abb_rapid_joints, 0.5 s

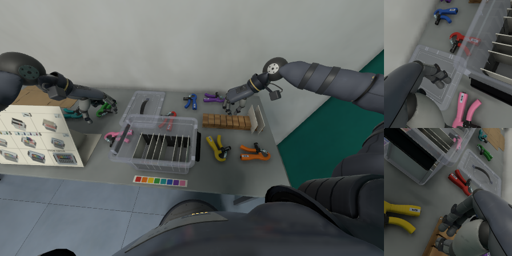R joints 100 73 -107 106 117 -57 -50, 468 -288 192, -1 -4 -100, 29 96 -4, 8, tips 15 29 125, 21 52 125, 4 52 124, -10 40 66, -21 39 59. L joints 84 58 -76 100 93 -74 -10, 532 244 245, -11 15 -98, -61 77 19, 75, tips 15 -2 124, 24 -92 125, 6 -92 125, -10 -40 66, -21 -39 59. Torso joints 678. Base. Camera 121 -18 620, 57 -14 -81, -24 -97 0
T_ROB_R: MoveAbsJ [100.1,72.7,-107.0,106.2,116.8,-57.1,-49.8], vmax, fine, tool0;
T_ROB_R: g_MoveTo 7.5;
T_ROB_R: Set_thumb [15.3,29.5,124.9];
T_ROB_R: Set_index [21.2,51.9,124.6];
T_ROB_R: Set_middle [4.2,52.1,123.5];
T_ROB_R: Set_ring [-9.8,40.4,66.0];
T_ROB_R: Set_little [-21.4,39.0,59.4];
T_ROB_L: MoveAbsJ [84.1,57.9,-75.6,100.4,92.9,-73.9,-10.2], vmax, fine, tool0;
T_ROB_L: g_MoveTo 75.1;
T_ROB_L: Set_thumb [14.7,-1.6,124.2];
T_ROB_L: Set_index [23.7,-91.8,125.1];
T_ROB_L: Set_middle [6.2,-91.6,125.4];
T_ROB_L: Set_ring [-9.8,-40.2,66.2];
T_ROB_L: Set_little [-21.5,-39.2,59.4];
Set_torso [678.1];
Set_base [0.0,0.0,0.0];

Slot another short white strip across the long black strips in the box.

T_ROB_R: MoveAbsJ [94.5,75.2,-108.1,84.7,129.7,-62.9,-76.5], vmax, fine, tool0;
T_ROB_R: g_MoveTo 7.8;
T_ROB_R: Set_thumb [15.1,29.2,124.9];
T_ROB_R: Set_middle [4.2,52.3,123.6];
T_ROB_R: Set_ring [-9.9,40.5,65.8];
T_ROB_R: Set_little [-20.9,38.9,59.9];
T_ROB_L: MoveAbsJ [84.1,57.9,-75.6,100.4,92.8,-73.9,-10.2], vmax, fine, tool0;
T_ROB_L: g_MoveTo 74.9;
T_ROB_L: Set_thumb [14.8,-2.2,125.0];
T_ROB_L: Set_index [23.5,-91.4,125.9];
T_ROB_L: Set_middle [6.1,-91.8,125.4];
T_ROB_L: Set_ring [-9.8,-40.2,66.3];
T_ROB_L: Set_little [-21.2,-39.2,59.7];
Set_base [-0.1,0.0,0.0];
